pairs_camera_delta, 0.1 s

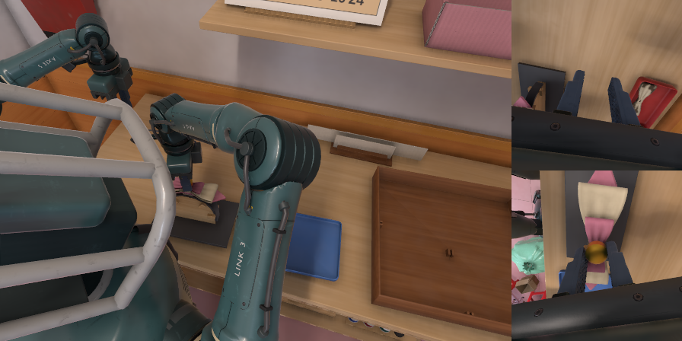R -164 25 767, -2 64 77, -11 -77 63, 26. L -346 -160 837, -1 63 77, 23 -75 62, 32. Base. Camera 783, 1 -63 -77

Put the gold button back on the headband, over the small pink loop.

R: position x=+0 y=+0 z=+0 rotation rx=-0.2 ry=+15.4 rz=+18.8 grip=-26 | L: position x=+0 y=+0 z=+0 | base forward=+0 left=+0 turn_left=+0.0
